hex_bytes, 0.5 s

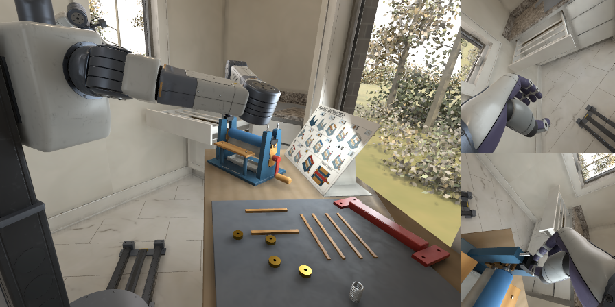R -5 205 1063, 28 92 28, -68 -1 73, 3, tips 15 32 125, 16 57 126, 7 45 63, -10 43 56, -22 42 51. L -571 38 1178, 0 100 0, -28 0 -96, 42, tips 15 -18 125, 21 -75 125, 4 -76 125, -12 -76 122, -27 -78 109. Base. Camera 1258, 2 35 94, 100 -4 0

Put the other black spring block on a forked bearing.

8A77FF974800800800FFF8008008008008008008008008008008008008008008008008008008008008008F1800800800800800800800800800800800800800800800800800800
